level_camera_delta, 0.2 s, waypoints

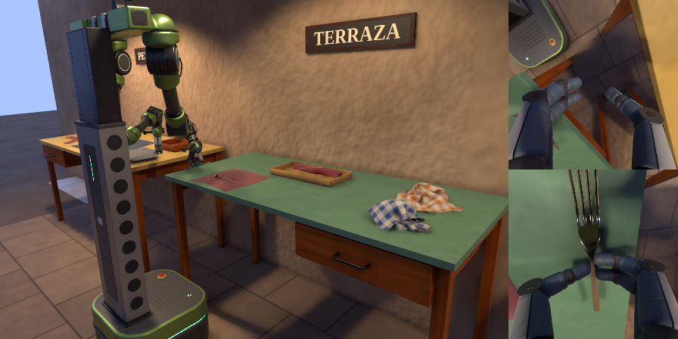R -351 535 2079, 0 100 4, -70 -3 71, 3, tips 0 -11 129, 12 9 130, -12 9 130. L -583 453 2182, 0 100 0, -20 0 98, 33, tips 0 26 146, 12 -25 147, -12 -25 146. Base. Camera 1355, -1 26 96, 100 4 0

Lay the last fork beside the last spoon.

R506496490503483499497t500504498i500497498m500496498 L500500500500500500499t500500500i500500500m500500500 B500500500
